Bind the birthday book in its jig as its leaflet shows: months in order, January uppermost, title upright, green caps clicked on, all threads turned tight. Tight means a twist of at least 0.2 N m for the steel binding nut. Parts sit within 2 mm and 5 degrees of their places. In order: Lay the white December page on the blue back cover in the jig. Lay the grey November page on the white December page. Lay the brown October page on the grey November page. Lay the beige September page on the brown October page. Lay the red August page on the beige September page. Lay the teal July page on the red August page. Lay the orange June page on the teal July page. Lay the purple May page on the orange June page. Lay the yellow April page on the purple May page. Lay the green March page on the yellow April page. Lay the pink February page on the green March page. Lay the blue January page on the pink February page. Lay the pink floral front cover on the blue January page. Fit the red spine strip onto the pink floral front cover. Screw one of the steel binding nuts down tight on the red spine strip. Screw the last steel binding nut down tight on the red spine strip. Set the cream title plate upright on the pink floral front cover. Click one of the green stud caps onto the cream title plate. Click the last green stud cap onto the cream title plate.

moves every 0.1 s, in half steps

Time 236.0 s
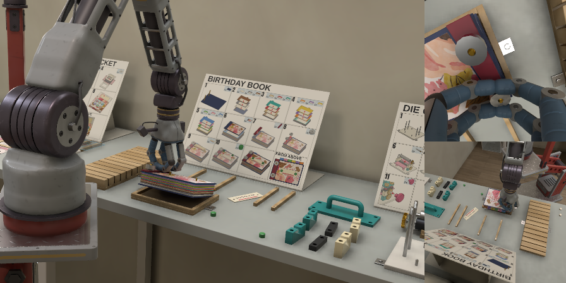C515 R476623619500600499442501582000t518495626i518505626m482504631r482495631e453482573

R511508502502542499500
Rt500513492
R510508508503504501500
hold
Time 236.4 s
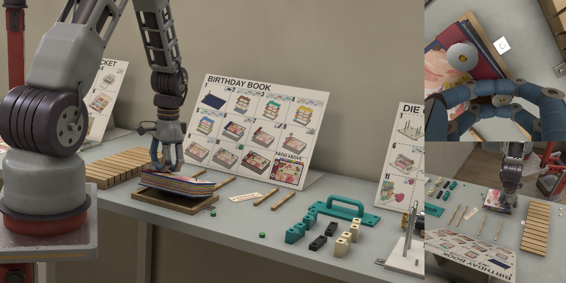C515 R476623619500600499452501588000t518495626i518505626m482504631r482495631e453482573

hold
R512508504503522501500
R513508501503538501500t500512492m500474475r500527475
R512508504503530501500i500480486
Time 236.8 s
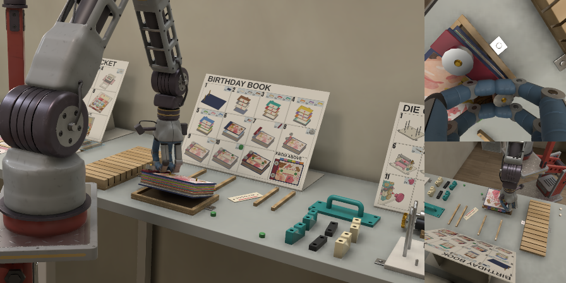C515 R476623618500600499466501594000t518495626i518505626m482504631r482495631e454482573

Rt500511492i500481486m500475475r500526475
Rm500475475r500525475
R512508507503504498500t500510492i500482486m500476476r500524476
Rm500477476r500523476
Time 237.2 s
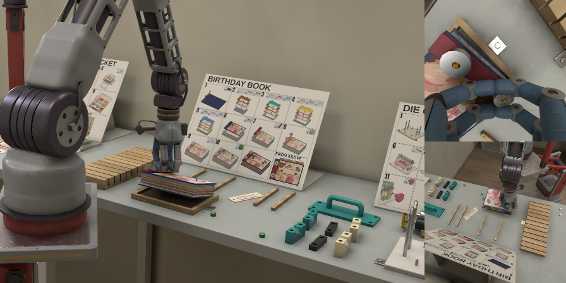C515 R476623618500600498468501595000t518495626i518505626m482505630r482495630e454482573

Rt500510492i500483486r500523477
R512508507503506501500t500509493m500478478r500522478
R513506505503522501500i500484487m500479479r500521479
R514506503503536501500t500509493i500485487
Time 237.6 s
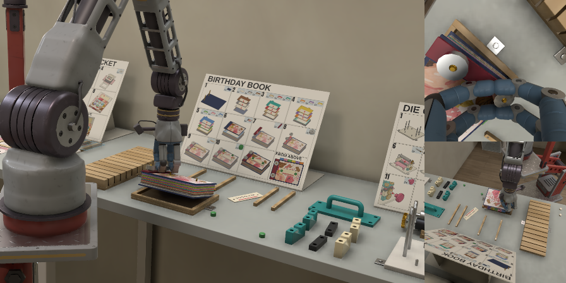C515 R476623618500600498477502597000t518494625i518505625m482505628r482495628e454482573

R514506503504528499500t500508493m500480480r500520480
Ri500486487r500519481
Rm500481481
Rt501505495i500491491m500484486r500515486
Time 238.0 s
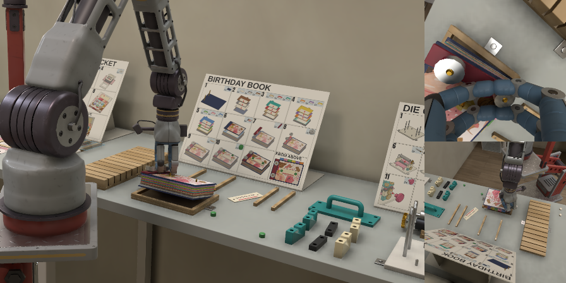C515 R476623617500600498484502599000t518493625i518504625m482505627r482495626e453482573

R514504507t500503497i500494494m500487489r500513490
R509504503t500499499i500500497m500494494r500506494
R504502499t500491503i500510503m500507501r500494501
R502500499t500486505i500517505m500516504r500484504
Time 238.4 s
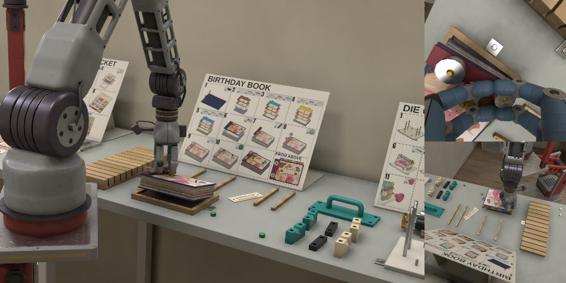C515 R475624617501600498484502599000t518492625i518505625m482506626r482494625e453482573

R499500498t500485506i500518506m500516505r500484505
R497502499t500489507i500515506m500511504r500489504
R497504499t500495505i500509505m500504502r500497501
R497502499t500502502i500504504m500499501r500501501
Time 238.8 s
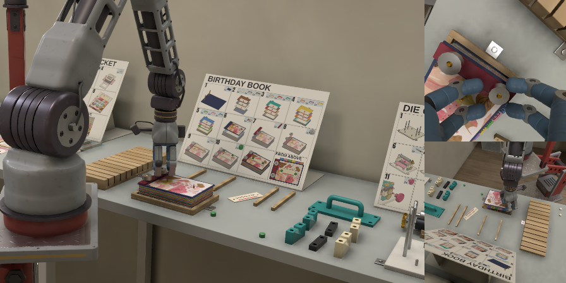C515 R475624616500600500486500599028t518478632i518522632m482521631r482480630e453481572

R496502498t500504499i500498500m500497500r500503500
R494500499t500504499i500495499m500496500
Rt500503499i500495498r500503500
Ri500496499m500498500
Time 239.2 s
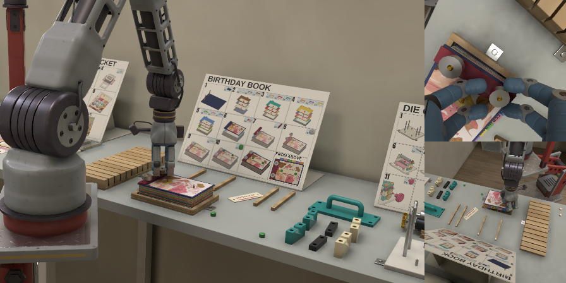C515 R474624616500600500486500599018t518483631i518517631m482517631r482483630e452481572

Rt500502499r500502500
Rt500501500m500499500
Rt500501500i500499500m500499500r500501500
Rt500501500m500499500
Ri500499500m500499500r500501500
R500502500t500501500i500499500m500498500
Rm500499500
Rm500499500
